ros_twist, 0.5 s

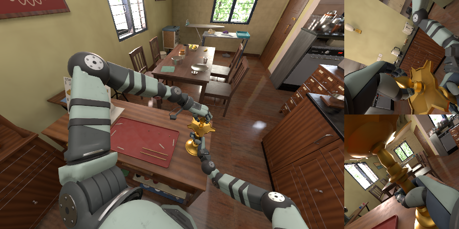R 524 161 955, 17 98 -2, 99 -17 2, 0, tips 12 40 102, 17 43 106, 4 37 103, -10 38 102. L 518 116 1119, 28 -26 -92, -16 93 -32, 27, tips 14 -15 105, 20 -55 106, 5 -54 105, -8 -36 47. Base. Head 33 46. Camera 123 45 1549, 58 37 -72, 54 -84 0

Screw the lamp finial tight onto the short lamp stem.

right_twist: {linear: {x: 0.000, y: 0.000, z: 0.000}, angular: {x: 0.00, y: 0.00, z: 0.00}}
right_gripper: {position: 0.000}
right_thumb: {thumb_x: 0.000, thumb_y: 0.000, thumb_z: 0.000}
right_index: {index_x: 0.000, index_y: 0.000, index_z: 0.000}
right_middle: {middle_x: 0.000, middle_y: 0.000, middle_z: 0.000}
right_ring: {ring_x: 0.000, ring_y: 0.000, ring_z: 0.000}
left_twist: {linear: {x: 0.000, y: 0.000, z: 0.000}, angular: {x: 0.00, y: 0.00, z: 0.00}}
left_gripper: {position: 0.046}
left_thumb: {thumb_x: -0.002, thumb_y: 0.007, thumb_z: 0.000}
left_index: {index_x: 0.000, index_y: -0.020, index_z: 0.000}
left_middle: {middle_x: 0.000, middle_y: -0.024, middle_z: 0.000}
left_ring: {ring_x: 0.000, ring_y: 0.003, ring_z: 0.015}
cmd_vel: {linear: {x: 0.000, y: 0.000}, angular: {z: 0.000}}
head: {pan: 0.00, tilt: 0.00}
